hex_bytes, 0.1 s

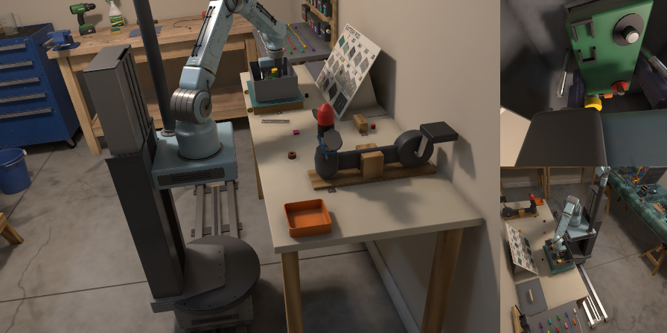R 55 620 1751, 0 100 0, -100 0 -9, 61. Base. Camera 1539, -6 52 85, 99 11 0

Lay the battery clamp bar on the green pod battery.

8017F37F380080080028C800800800
